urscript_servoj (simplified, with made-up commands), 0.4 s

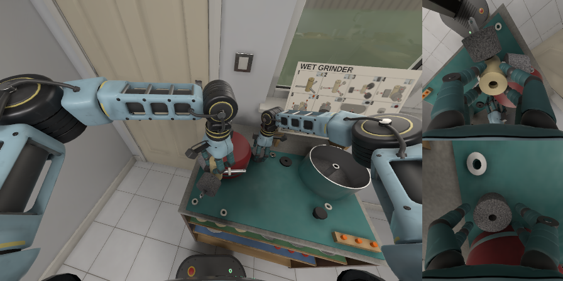R joints 94 30 -125 63 -70 63 38, 578 -250 880, -1 0 -100, -98 18 1, 72, tips 19 -44 131, 19 44 131, -19 44 131, -19 -44 131. L joints 106 16 -95 103 -76 86 122, 386 -22 1068, 1 -1 -100, 81 59 0, 18, tips 19 18 130, 19 -17 130, -19 -16 130, -19 16 130. Torso joints 743. Base. Camera 136 -2 1443, 68 -1 -73, -1 -100 0
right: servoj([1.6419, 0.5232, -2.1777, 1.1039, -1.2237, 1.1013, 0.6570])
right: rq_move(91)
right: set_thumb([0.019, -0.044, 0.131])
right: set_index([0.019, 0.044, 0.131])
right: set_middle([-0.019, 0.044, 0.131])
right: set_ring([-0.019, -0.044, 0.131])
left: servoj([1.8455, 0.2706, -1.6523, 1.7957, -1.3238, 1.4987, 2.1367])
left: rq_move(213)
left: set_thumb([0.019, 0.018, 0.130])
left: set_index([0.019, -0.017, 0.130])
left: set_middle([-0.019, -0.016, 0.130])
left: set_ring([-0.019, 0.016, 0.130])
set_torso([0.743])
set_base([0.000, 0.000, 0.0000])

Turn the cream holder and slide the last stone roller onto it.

right: servoj([1.6040, 0.5073, -2.1839, 1.0804, -1.2380, 1.0671, 0.6585])
right: set_thumb([0.019, -0.045, 0.131])
right: set_ring([-0.019, -0.045, 0.131])
left: servoj([1.8520, 0.2668, -1.6483, 1.7930, -1.3175, 1.5084, 2.1382])
left: rq_move(248)
left: set_thumb([0.017, -0.007, 0.117])
left: set_index([0.027, 0.022, 0.104])
left: set_middle([-0.011, 0.022, 0.104])
left: set_ring([-0.011, -0.021, 0.105])
